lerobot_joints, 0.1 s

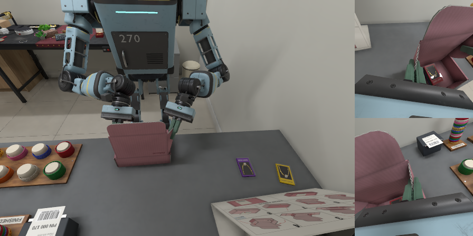R joints 53 16 -58 104 -13 -87 66, 557 -88 905, 81 -14 -56, -16 -99 1, 2. L joints 42 29 -38 111 23 -55 19, 554 116 905, 72 -40 -57, -49 -87 -1, 2. Torso joints 470. Base. Camera 941 86 1374, -71 9 -69, 10 99 3
{"right_j1.pos": 53.2, "right_j2.pos": 16.3, "right_j3.pos": -58.2, "right_j4.pos": 104.4, "right_j5.pos": -12.8, "right_j6.pos": -87.3, "right_j7.pos": 66.1, "right_grip.pos": 2, "left_j1.pos": 41.8, "left_j2.pos": 29.4, "left_j3.pos": -38.0, "left_j4.pos": 110.8, "left_j5.pos": 23.0, "left_j6.pos": -55.5, "left_j7.pos": 18.6, "left_grip.pos": 2, "t1.pos": 470.4, "forward.pos": 0.0, "left.pos": 0.0, "turn_left.pos": 0.0}

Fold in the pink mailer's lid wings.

{"right_j1.pos": 54.4, "right_j2.pos": 30.2, "right_j3.pos": -58.8, "right_j4.pos": 110.7, "right_j5.pos": 4.4, "right_j6.pos": -66.2, "right_j7.pos": 53.0, "right_grip.pos": 0, "left_j1.pos": 42.0, "left_j2.pos": 29.0, "left_j3.pos": -38.2, "left_j4.pos": 110.3, "left_j5.pos": 23.1, "left_j6.pos": -55.5, "left_j7.pos": 18.7, "left_grip.pos": 0, "t1.pos": 470.7, "forward.pos": 0.0, "left.pos": 0.1, "turn_left.pos": 0.0}
